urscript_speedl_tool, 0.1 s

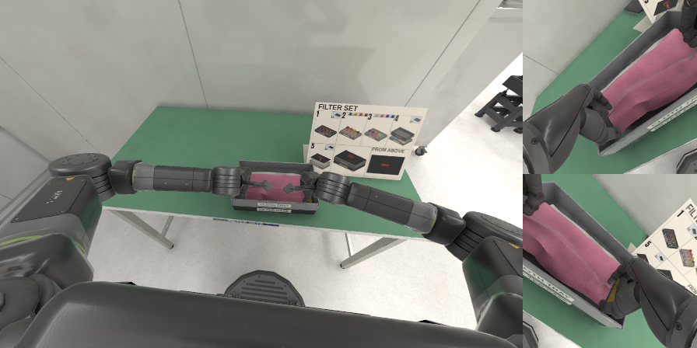R 157 559 341, 0 100 0, -3 0 100, 22, tips 15 21 124, 15 73 125, 6 43 74, -10 41 66, -22 39 59. L -57 553 357, 0 100 0, -15 0 -99, 22, tips 15 -21 124, 15 -73 125, 7 -44 74, -10 -40 66, -21 -39 60. Base. Head 6 52. Camera 634, 0 79 61, 100 0 0

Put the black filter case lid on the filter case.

speedl(in_tool([-0.001, 0.002, -0.062, 0.00, 0.00, 0.00]), a=5) # right
rq_move(197) # right
set_thumb([0.000, 0.000, 0.000]) # right
set_index([0.000, 0.000, 0.000]) # right
set_middle([0.000, 0.000, 0.000]) # right
set_ring([0.000, 0.000, 0.000]) # right
set_little([0.000, 0.000, 0.000]) # right
speedl(in_tool([-0.003, -0.006, -0.058, 0.00, 0.00, 0.00]), a=5) # left
rq_move(196) # left
set_thumb([0.000, 0.000, 0.000]) # left
set_index([0.000, 0.000, 0.000]) # left
set_middle([0.000, 0.000, 0.000]) # left
set_ring([0.000, 0.000, 0.000]) # left
set_little([0.000, 0.000, 0.000]) # left
set_base([0.000, 0.000, 0.00])
set_head([0.00, 0.00])
